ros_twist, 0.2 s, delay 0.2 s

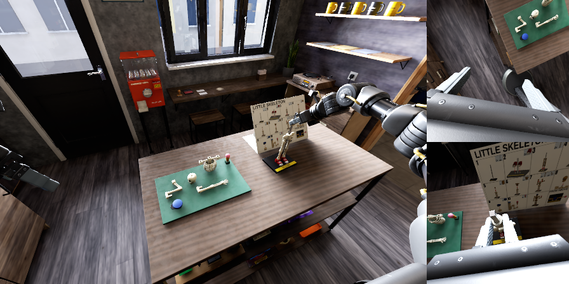R 705 -585 288, 65 14 -75, 21 -98 1, 21. L 457 298 442, 23 -13 -96, -50 -86 0, 110. Base. Camera 133 -23 731, 75 -20 -63, -26 -97 0

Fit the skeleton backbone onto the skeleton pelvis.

right_twist: {linear: {x: -0.001, y: -0.001, z: -0.076}, angular: {x: 0.00, y: 0.00, z: 0.00}}
right_gripper: {position: 0.001}
left_twist: {linear: {x: 0.000, y: 0.000, z: 0.000}, angular: {x: 0.00, y: 0.00, z: 0.00}}
left_gripper: {position: 0.110}
cmd_vel: {linear: {x: 0.000, y: 0.000}, angular: {z: 0.00}}
